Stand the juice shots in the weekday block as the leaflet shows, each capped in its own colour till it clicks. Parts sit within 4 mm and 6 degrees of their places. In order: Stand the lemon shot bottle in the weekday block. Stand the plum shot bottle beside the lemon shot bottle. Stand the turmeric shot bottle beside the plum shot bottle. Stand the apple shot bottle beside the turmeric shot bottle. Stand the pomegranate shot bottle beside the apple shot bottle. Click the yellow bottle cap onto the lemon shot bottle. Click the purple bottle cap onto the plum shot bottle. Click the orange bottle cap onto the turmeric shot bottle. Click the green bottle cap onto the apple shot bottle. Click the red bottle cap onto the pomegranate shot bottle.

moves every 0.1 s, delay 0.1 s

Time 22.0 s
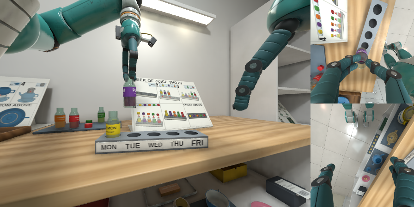C499 R546500278501600499430501571126t500425646i512574647m488574647e602451229 L484483326500600500537500407013t500516645i512489646m488482647e413449331 E546500

L508528493
L503523498
L501517500500500500500
L500510500
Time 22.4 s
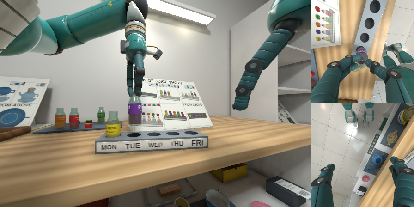C499 R546500278501600500430501571126t500425646i512574647m488574647e602451229 L486493324500600499537499407013t500516645i512489646m488482647e413450331 E546500

L500505500
L500502500
L500501500
hold
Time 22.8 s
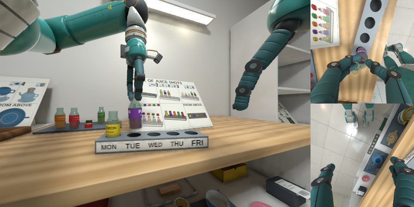C499 R546500278501600500430501571126t500425646i512574647m488574647e602451229 L486495324500600500537499407013t500516645i512489646m488482647e412449331 E546500

hold
hold
hold
L500501501500500501500
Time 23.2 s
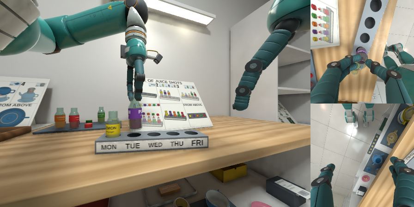C499 R546500278501600499430501571126t500425646i512574647m488574647e602451229 L486495324500600500537499407013t500516645i512489646m488482647e412449331 E546500

L499502502
L499504502499500502500
L499506502499500502500t500485493i500508497
L500506502
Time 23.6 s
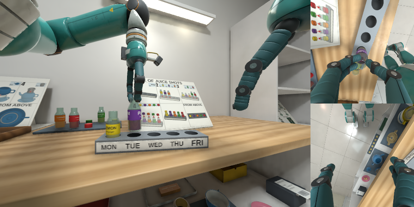C499 R546500278501600500430501571126t500425646i512574647m488574647e602451229 L485496325498600499537500407013t500516645i512489646m488482647e413450331 E546500

L500506501
L500507500
L500507500
L500508500
